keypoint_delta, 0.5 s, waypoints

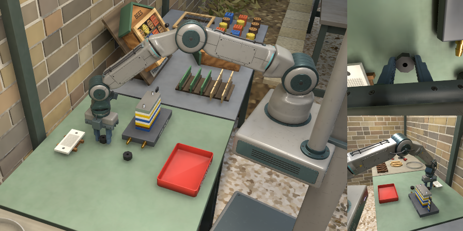R -220 926 1084, 0 100 0, 95 0 -32, 34. Base. Camera 944, 3 60 80, 100 -5 0

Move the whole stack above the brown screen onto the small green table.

R500497500489501503511500496
